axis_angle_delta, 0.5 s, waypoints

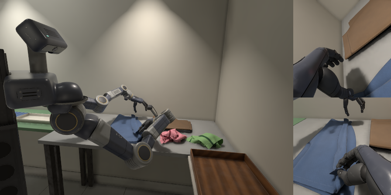R 533 -37 839, -51 47 -72, 67 74 0, 0, tips 15 44 122, 23 58 126, 4 57 126, -12 50 122, -28 52 109. L 769 264 863, 28 2 -96, -77 60 -21, 73, tips 15 -2 124, 21 -91 125, 4 -90 125, -13 -91 122, -28 -92 108. Base. Camera -60 -797 1259, 63 75 -21, 77 -64 2

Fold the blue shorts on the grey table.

right position: 0.0 0.0 0.0; thumb: 0.5 3.0 -1.6; index: -0.4 -2.2 -1.0; middle: 0.1 -1.2 -0.5; ring: 0.0 0.0 0.0; little: 0.0 0.0 0.0
left position: -1.6 2.1 -0.3; rotation: 0.60 0.44 -0.66 1.1; gripper: 6.4; thumb: 0.0 -0.7 0.0; index: 0.0 0.3 0.0; middle: 0.1 0.2 0.0; ring: 0.0 0.3 0.0; little: 0.0 0.3 0.1
